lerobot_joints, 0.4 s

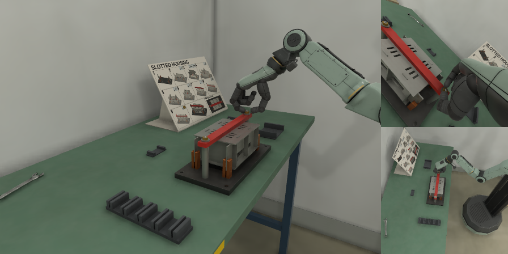R joints 46 24 100 20 -89 -28, 567 -371 126, 4 -2 -100, 98 -21 4, 4, tips 23 41 129, 24 76 132, 8 53 89, -13 48 79. Torso joints 657. Base. Camera 677 522 390, 9 -94 -33, -100 -9 -2
{"j1.pos": 45.7, "j2.pos": 23.8, "j3.pos": 99.5, "j4.pos": 20.3, "j5.pos": -88.7, "j6.pos": -27.6, "grip.pos": 4, "thumb_x.pos": 22.9, "thumb_y.pos": 40.8, "thumb_z.pos": 128.7, "index_x.pos": 23.5, "index_y.pos": 75.8, "index_z.pos": 132.3, "middle_x.pos": 8.2, "middle_y.pos": 52.5, "middle_z.pos": 89.1, "ring_x.pos": -13.2, "ring_y.pos": 48.3, "ring_z.pos": 79.3, "t1.pos": 656.9, "forward.pos": 0.0, "left.pos": 0.0, "turn_left.pos": 0.0}

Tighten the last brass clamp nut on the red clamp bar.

{"j1.pos": 45.3, "j2.pos": 24.8, "j3.pos": 97.9, "j4.pos": 19.9, "j5.pos": -88.2, "j6.pos": -27.4, "grip.pos": 3, "thumb_x.pos": 21.9, "thumb_y.pos": 39.8, "thumb_z.pos": 128.7, "index_x.pos": 23.7, "index_y.pos": 71.8, "index_z.pos": 130.5, "middle_x.pos": 8.2, "middle_y.pos": 52.6, "middle_z.pos": 89.2, "ring_x.pos": -13.2, "ring_y.pos": 47.9, "ring_z.pos": 79.5, "t1.pos": 656.9, "forward.pos": -0.1, "left.pos": 0.0, "turn_left.pos": -0.1}
